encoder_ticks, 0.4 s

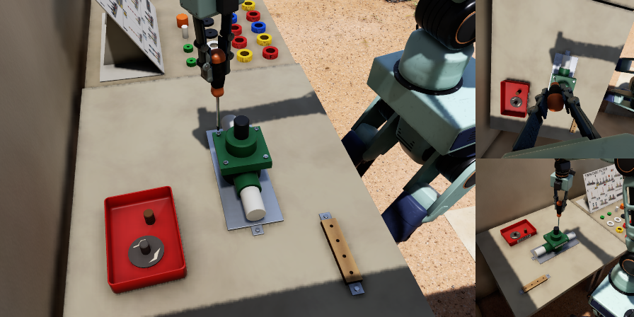R joints 3 19 -10 94 3 68 61, 503 -92 269, 0 -1 -100, -96 -27 1, 28. Torso joints 347. Base. Camera 726 516 717, -27 -62 -74, -92 40 1
2083,2260,1940,3119,2079,2816,2747,28,347,0,0,2048

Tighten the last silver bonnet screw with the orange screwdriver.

2158,2261,2031,3114,2053,2818,2184,0,347,0,0,2048
